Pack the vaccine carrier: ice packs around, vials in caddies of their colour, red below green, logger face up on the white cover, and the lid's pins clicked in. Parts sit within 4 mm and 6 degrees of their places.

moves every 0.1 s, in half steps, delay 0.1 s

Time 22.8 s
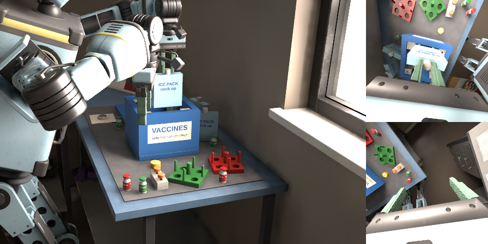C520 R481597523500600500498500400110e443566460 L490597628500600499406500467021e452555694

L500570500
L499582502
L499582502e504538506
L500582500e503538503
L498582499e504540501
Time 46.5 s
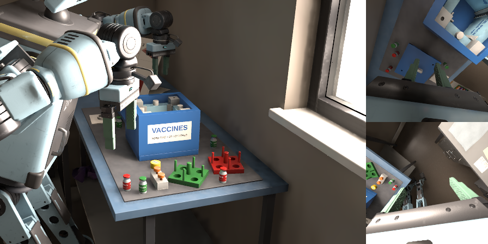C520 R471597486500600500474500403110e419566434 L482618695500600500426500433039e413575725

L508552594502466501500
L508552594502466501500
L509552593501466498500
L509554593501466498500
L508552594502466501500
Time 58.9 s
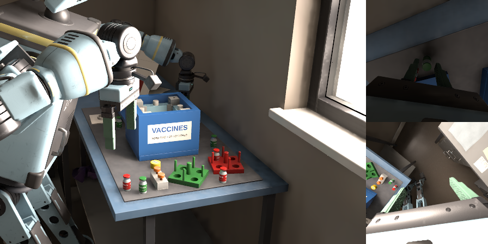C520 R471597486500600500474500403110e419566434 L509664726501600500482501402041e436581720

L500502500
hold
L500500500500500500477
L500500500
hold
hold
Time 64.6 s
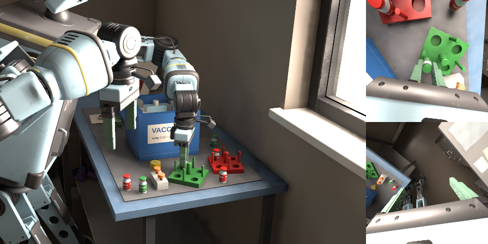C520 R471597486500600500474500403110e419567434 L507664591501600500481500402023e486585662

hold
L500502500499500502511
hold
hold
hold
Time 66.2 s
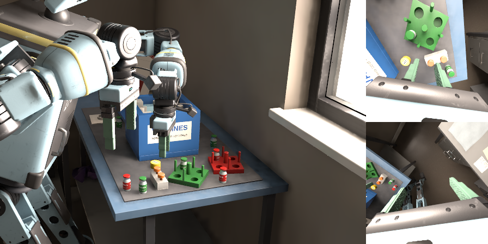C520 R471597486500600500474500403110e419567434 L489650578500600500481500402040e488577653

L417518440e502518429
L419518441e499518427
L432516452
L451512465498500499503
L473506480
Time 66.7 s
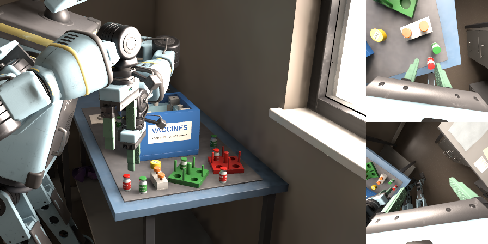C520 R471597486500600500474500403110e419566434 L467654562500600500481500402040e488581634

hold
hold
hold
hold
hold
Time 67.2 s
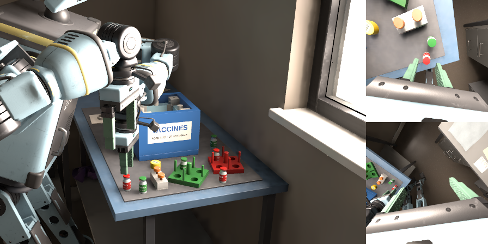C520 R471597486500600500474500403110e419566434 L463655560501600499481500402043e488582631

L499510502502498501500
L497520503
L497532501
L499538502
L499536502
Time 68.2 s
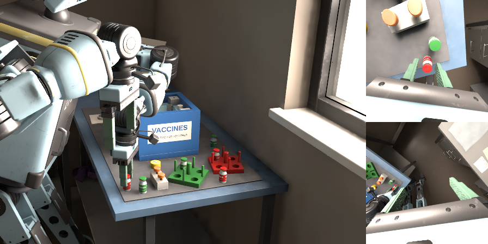C520 R471597486500600500474500403110e419566434 L463665560500600500482500402043e487588630

hold
L500500500500500500500
hold
L500496500
L504474501
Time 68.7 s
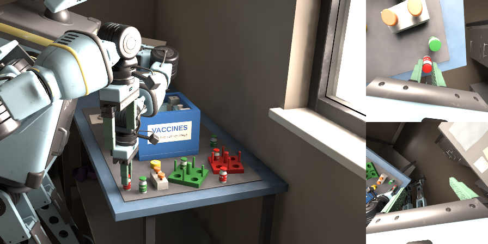C520 R471597486500600500474500403110e419566434 L463665560500600500482500402023e487589631

L509450503e505464508
L531434515500498500500e508452526
L553432525500496500500e508454543
L573446535500494500500e506464555
L585464541500492500500e502476558
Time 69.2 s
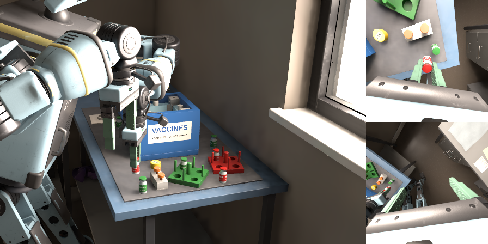C520 R471597486500600500474500403110e419566434 L471651564500600500483500401023e489580636

L591480543500492500500e499486555
L590492545500494500500e497494550
L592498546500494500500e497498544
L594502545500492500500e496500535
L593504544501492498500
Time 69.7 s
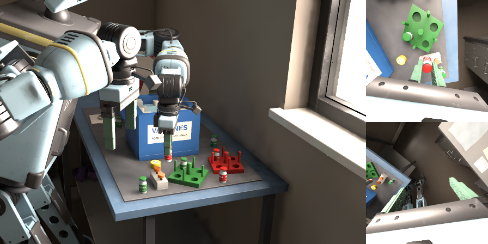C520 R471597486500600500474500403110e419567434 L497647576499600500490500400023e489576651

L593502544501492498500
L590506545500492500500
L592504546500492500500
L592504546501494498500
L589504543501494498500e502502494
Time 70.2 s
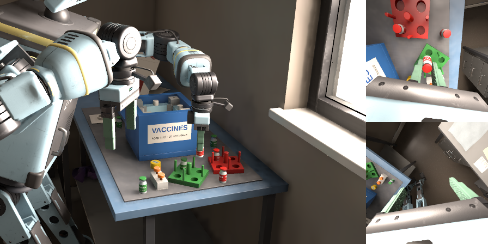C520 R471597486500600500474500403110e419566434 L522648589500600500498500400023e488578657

L573504535501494498500
L554502526501494498500
L529500513
hold
hold
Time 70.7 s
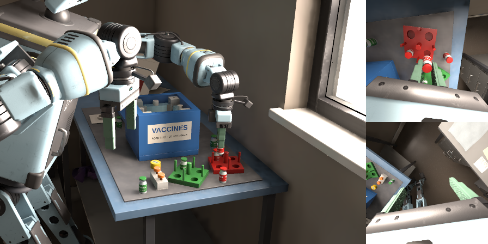C520 R471597486500600500474500403110e419567434 L537649596500600500502500400023e488579655

hold
L500520500
L500540500
L500550500
L500548500
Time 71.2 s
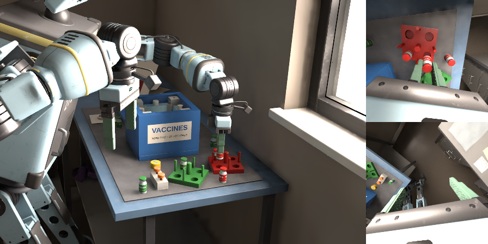C520 R471597486500600500474500403110e419567434 L537654596500600500502500400023e488582654

L500542500
L500530500
L500522500
L500520500e500504494
L500512500
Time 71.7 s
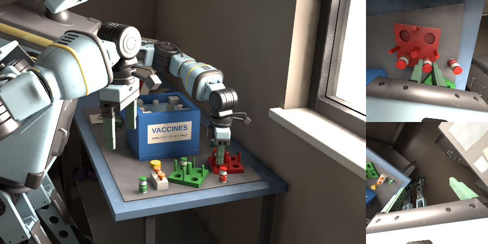C520 R471597486500600500474500403110e419567434 L537664596501600500502500400023e488588653

hold
hold
L498502499499500502512
hold
hold
hold
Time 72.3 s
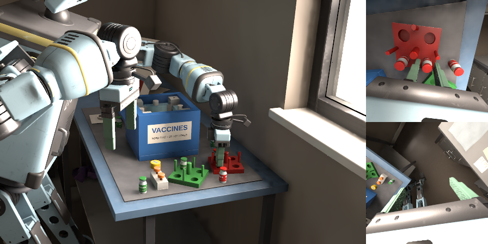C520 R471597486500600500474500403110e419567434 L537665596500600500502500400035e488588652

L502488501
L502470501
L501452504
L499440508
L500440530
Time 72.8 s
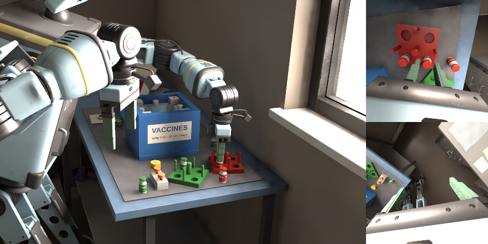C520 R471597486500600500474500403110e419567434 L537659596500600500502500400035e488585654

L500448564
L500462589e480470578
L499480602500500500500e478478579
L497496603e472490577
L497504603e469500574
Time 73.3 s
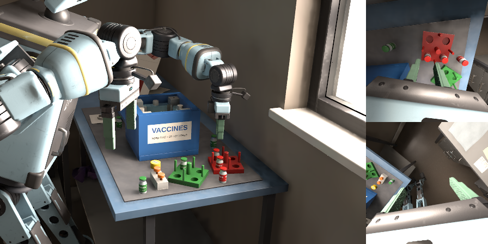C520 R471597486500600500474500403110e419567434 L537647615501600500502499400035e484577670

L496504605500500500503e466500571
L490510605e463502567
L487508606e460500564
L484508605e456500563
L480508603
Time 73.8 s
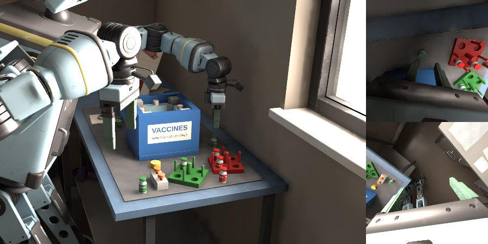C520 R471597486500600500474500403110e419567434 L535648644501600499502499400038e474577690

L477506600
L472506601
L470508602
L468508599e448498545
L467508599e445494542
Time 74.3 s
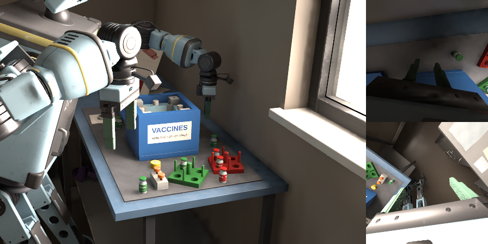C520 R471597486500600500474500403110e419567434 L528650672501600499502499400038e460578706

L463506597500500500503
L459508596
L459508596
L457508595
L455508594
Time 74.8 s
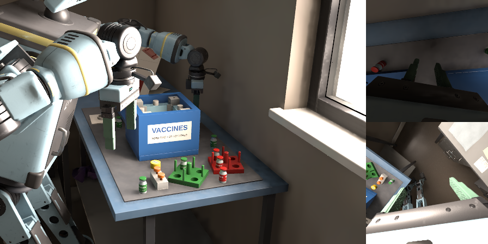C520 R471597486500600500474500403110e419566434 L518652699501600499502499400041e444579716

L452508593
L450506592
L450508592
L454506579
L462504563
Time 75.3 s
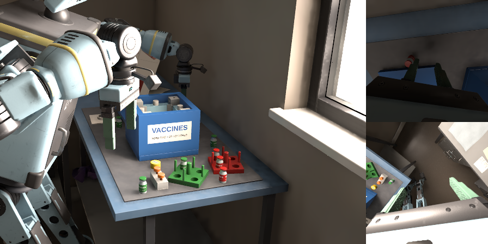C520 R471597486500600500474500403110e419566434 L504654725501600499502499400041e429579722

L477504541
L489502517
L499500504
hold
hold
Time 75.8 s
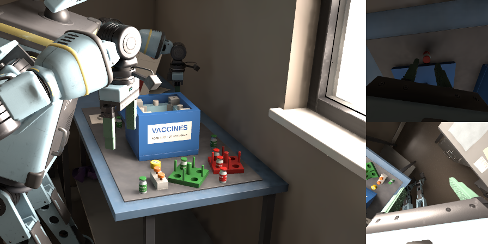C520 R471597486500600500474500403110e419566434 L499655734501600499502499400041e425579723

L502508501
L504518501
L503530503
L502538501502500501500
L500538500e514502497
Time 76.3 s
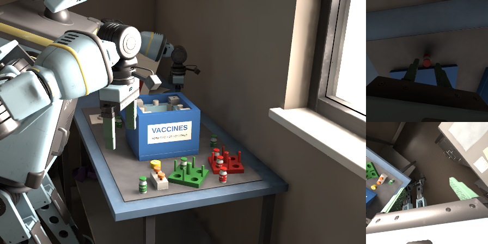C520 R471597486500600500474500403110e419566434 L499660735501600500502500400041e426580723

L500530500
L502516501
hold
hold
L500500500500500500477
hold
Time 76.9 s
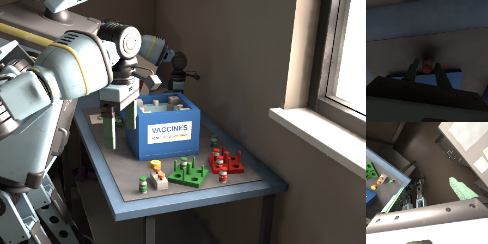C520 R471597486500600500474500403110e419566434 L500665735500600500502500400041e429581722

hold
hold
L501496498
L504478489
L509460476500500500494
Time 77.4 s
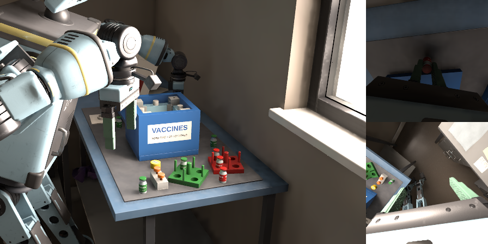C520 R471597486500600500474500403110e419566434 L500665735500600500502500400023e429581722

L521458448
L532466422
L540474408
L540482406
L540486406e547492483
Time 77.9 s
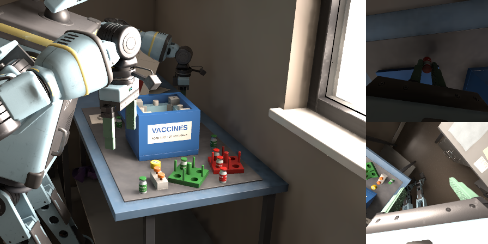C520 R471597486500600500474500403110e419566434 L506656719500600501502501400023e431579721

L538488405
L538490405
L538494405
L540492406498500499500
L540492408e560494464
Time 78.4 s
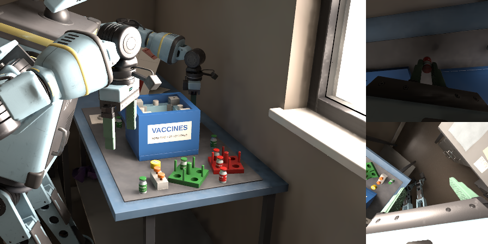C520 R471597486500600500474500403110e419566434 L517653693500600500502500400023e445579715

L540492406
L540490406
L538492405
L538492405
L540492406e558496440
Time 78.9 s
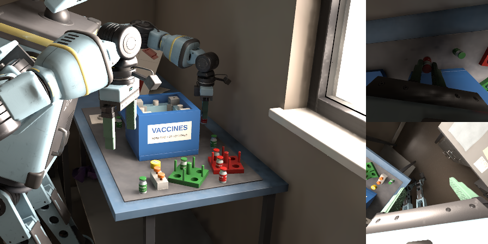C520 R471597486500600500474500403110e419566434 L528650667500600500502500400023e462578704

L540492408e555494437
L540492406e553498430
L540492406e550502427
L540492406e547502421
L538494405e543504416
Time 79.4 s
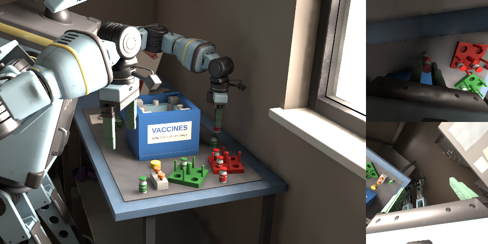C520 R471597486500600500474500403110e419566434 L539648640500600500502500400023e477578685

L540494406e536504411
L536500411e531508407
L530508428e522512421
L523508449
L510508472
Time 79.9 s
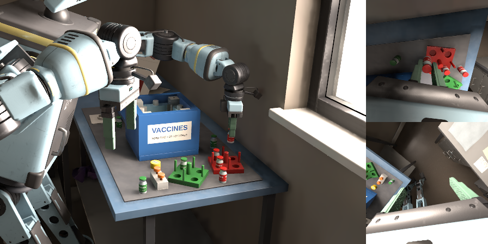C520 R471597486500600500474500403110e419566434 L549648616500600500502500400023e487580661

L505500491
hold
hold
L497516501
L497534503
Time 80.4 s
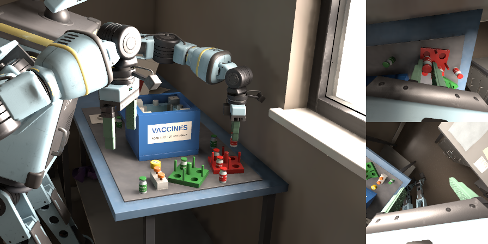C520 R471597486500600500474500403110e419566434 L550649613500600499502499400023e488581657

L497546503
L497548501
L500544500
L500536500
L500528500
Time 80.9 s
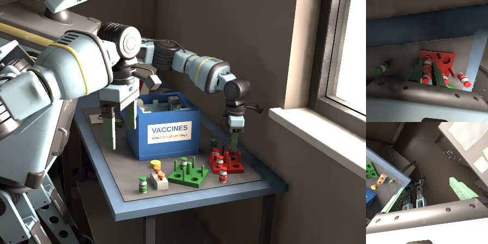C520 R471597486500600500474500403110e419566434 L550660613500600499502499400023e487587656

L500522500
L500512500
hold
hold
L499502502500500500512
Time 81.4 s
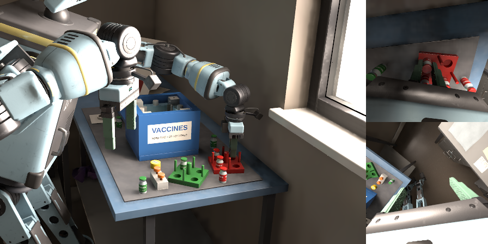C520 R471597486500600500474500403110e419566434 L550664613500600499502499400023e487590654

hold
L500502500
hold
L500488500
L500470500e502476505
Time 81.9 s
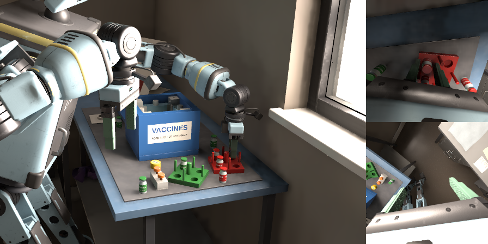C520 R471597486500600500474500403110e419566434 L550665613500600499502499400035e487590654

L499456502500502500500e502468511
L496450505500506500500
L492456516500516500500
L490466528500526500500
L485480535500532500503
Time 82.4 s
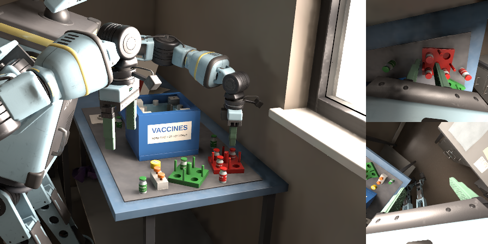C520 R471597486500600500474500403110e419566434 L549653615501600499493500400035e487583659

L483488536500534500500
L483494536502534501500
L483498536502536501500
L483500536499536502500
L483502536499534502500e487492536
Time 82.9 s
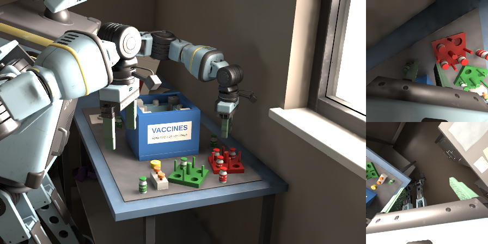C520 R471597486500600500474500403110e419566434 L544651626501600500461500408038e484581671

L483502536500534500503
L483502536500534500500
L483504536500534500500
L483506534500536500500
L485506535500536500500
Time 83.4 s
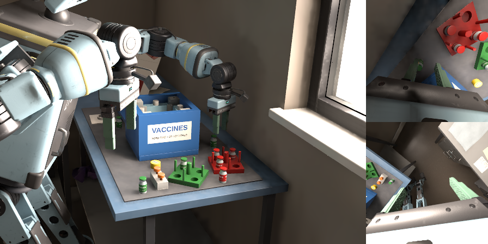C520 R471597486500600500474500403110e419567434 L539652636501600500433500426041e479580681

L485508537500534500500
L484512533500530500500
L489514526500524500500
L492512516500514500500
hold
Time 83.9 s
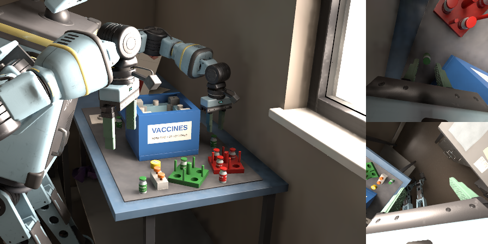C520 R471597486500600500474500403110e419567434 L535654644501600499415500447041e475581689

L500502500
L501500498502500501500
hold
hold
L499514502499500502500
